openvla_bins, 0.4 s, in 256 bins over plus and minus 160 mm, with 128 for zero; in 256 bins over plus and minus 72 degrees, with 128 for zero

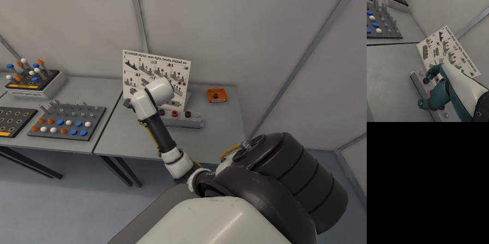R -126 -46 671, 0 60 80, -41 -73 55, 65, tips 15 7 124, 24 87 125, 6 87 125, -10 40 66, -21 39 60. Base. Head -41 53. Camera 1539, 0 -60 -80

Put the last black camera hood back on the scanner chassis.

127 128 128 128 128 128 173 128 128 128 128 128 128 128 128 128 128 128 128 128 128 128 128 128 128 128 128
